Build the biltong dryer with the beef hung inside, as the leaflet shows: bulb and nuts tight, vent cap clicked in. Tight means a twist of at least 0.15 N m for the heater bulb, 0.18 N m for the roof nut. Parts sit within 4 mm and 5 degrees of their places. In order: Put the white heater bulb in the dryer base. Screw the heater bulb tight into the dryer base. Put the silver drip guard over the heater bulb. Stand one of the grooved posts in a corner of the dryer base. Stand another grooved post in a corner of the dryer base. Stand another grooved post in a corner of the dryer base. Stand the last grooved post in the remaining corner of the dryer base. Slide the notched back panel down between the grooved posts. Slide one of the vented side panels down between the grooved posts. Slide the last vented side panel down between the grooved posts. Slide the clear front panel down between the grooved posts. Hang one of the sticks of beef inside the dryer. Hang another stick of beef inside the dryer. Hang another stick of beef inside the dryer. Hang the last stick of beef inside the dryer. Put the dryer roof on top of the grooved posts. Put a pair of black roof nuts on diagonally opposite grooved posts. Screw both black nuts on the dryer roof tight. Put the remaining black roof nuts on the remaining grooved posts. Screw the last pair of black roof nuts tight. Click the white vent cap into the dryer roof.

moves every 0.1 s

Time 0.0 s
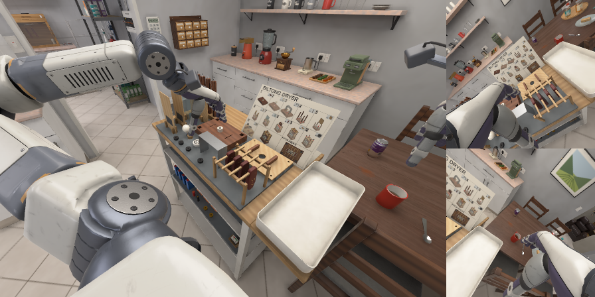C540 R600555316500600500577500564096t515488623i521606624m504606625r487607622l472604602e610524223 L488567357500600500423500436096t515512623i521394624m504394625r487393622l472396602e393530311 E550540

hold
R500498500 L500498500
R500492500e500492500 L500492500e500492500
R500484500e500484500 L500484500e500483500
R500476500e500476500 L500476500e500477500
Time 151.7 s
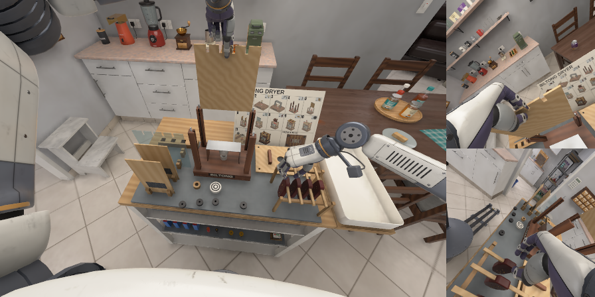C549 R558627327500600500401500511022t515528624i524565625m506565625r490540566l478539560e630574263 L502550390503600501495501400000t515461624i525448626m507447625r491465564l479459553e432508315 E506550

hold
hold
L500509500
L500520499
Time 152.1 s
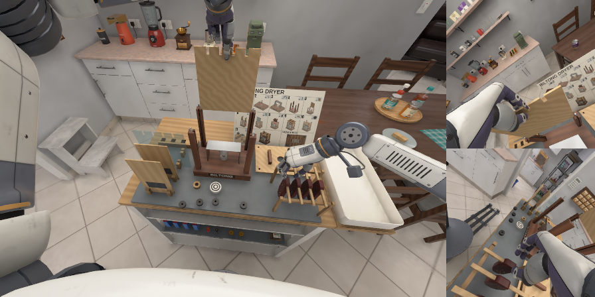C549 R558627327500600500401500511022t515528624i524565625m506565625r490540566l478539560e630574263 L502552390503600501495501400000t515461624i525448626m507447625r491465564l479459553e432508315 E506550

L500534499e494508504
L500543499e494510505
L499549499501500500500e494513506
L499551498e495516507
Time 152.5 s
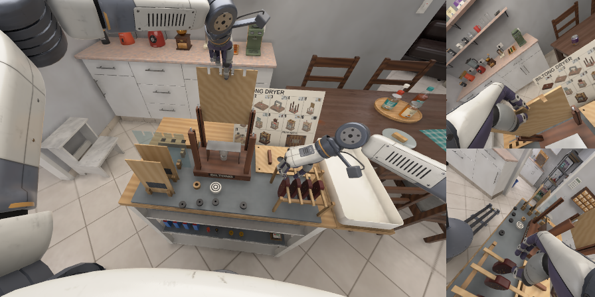C549 R558627327500600500401500511022t515528624i524565625m506565625r490540566l478539560e630574263 L502569390503600502495502400000t515461624i525448626m507447625r491465564l479459553e430512317 E506550

L500551498e496517507
L500550498501501499500e498518508
L500550498e499519508
L499550498e502520509
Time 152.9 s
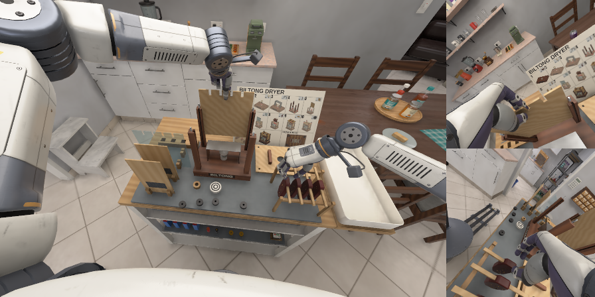C549 R558627327500600500401500511022t515528624i524565625m506565625r490540566l478539560e630574263 L501589389503600503494503400000t515461624i525448626m507447625r491465564l479459553e429519320 E506550

L500548498
L500545498501500500500
L500536498
L500524499
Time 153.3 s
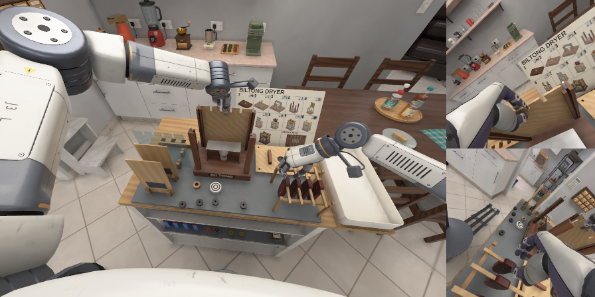C550 R558627327500600500401500511022t515528624i524565625m506565625r490540566l478539560e630574263 L501605389504600504494504400000t515461624i525448626m507447625r491465564l479459553e430527323 E506550

L500511500
hold
L499500500
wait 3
Lt501484494i498507497m499507497r500501501
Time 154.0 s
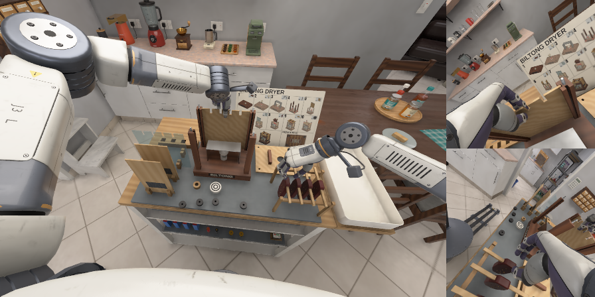C549 R558627327500600500401500511022t515528624i524565625m506565625r490540566l478539560e630574263 L501607389504600504494504400000t515461624i525448626m507446625r491466565l479459553e430529324 E506550

Lt500495498i499503499m500502499r500500501
Lt500501500i500499500m500499500r500500499
Lt500503500i500497500m500497500r500499499
Lt500504500i500495500m500495500
Lt500511500i500488499m500489500r500498500l500501502
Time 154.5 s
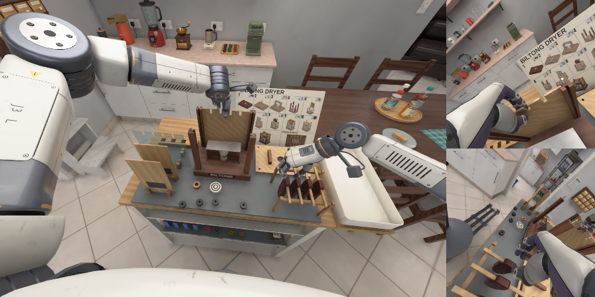C549 R558627327500600500401500511022t515528624i524565625m506565625r490540566l478539560e630574263 L501607389504600504494504400007t515465624i525444626m508442625r491465564l479459553e430529324 E506550

Lt500508500i499489500m499492500
Lt500504500i499493500l500501505
Lr500498500
Ll500500504
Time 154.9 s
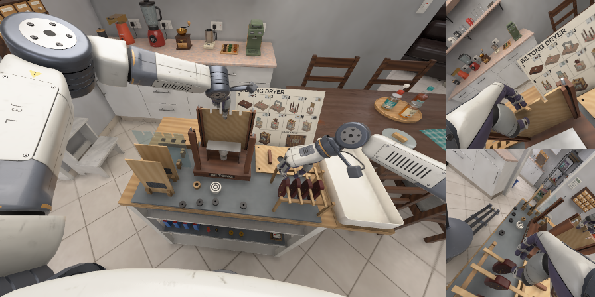C549 R558627327500600500401500511022t515528624i524565625m506565625r490540566l478539560e630574263 L501607389504600504494504400021t515471624i524435626m507435625r491463564l479461557e430529324 E506550

L500499500
L500489500i500501500r500499501e501492498
L500476499e498485495
L496461497r500499501e492478491
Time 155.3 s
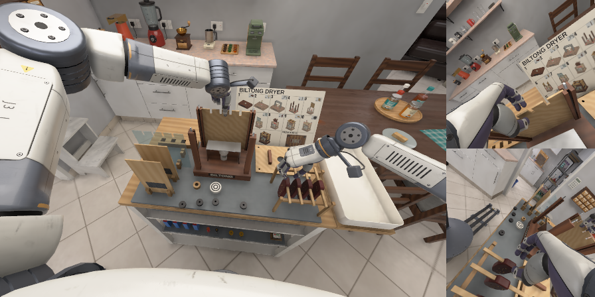C550 R558627327500600500401500511022t515528624i524565625m506565625r490540566l478539560e630574263 L501601389504600504494504400020t515471624i524435626m507435625r491461565l479461559e430526323 E506550

L489454493e484476488
L473462485r499499501e469477484
L458478476499501501500e455483480
L447493471e448490477
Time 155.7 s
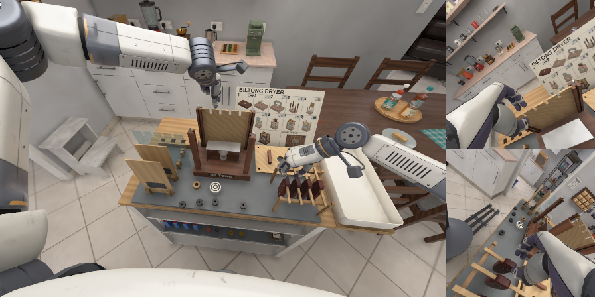C549 R558627328500600500401500511022t515528624i524565625m506565625r490540566l478539560e630574263 L490589382503600504494504400020t515471624i524436626m507435625r490461566l479461559e419518317 E506550

L445498470499502501500e446495474
L446500470498501501500e447499472
L446500469498502501500e444509470
L447500469r500499500e443518467
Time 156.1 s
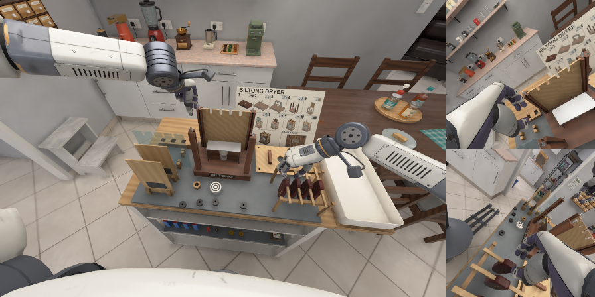C549 R558627327500600500401500511022t515528624i524565625m506565625r490540566l478539560e630575263 L469589370502600502492503400020t515471624i524436626m507435625r490461566l479461559e398518306 E506550

L446501470499501501500e446520463
L446501470498501501500e449524459
L446500470498502501500e451529455
L446502469
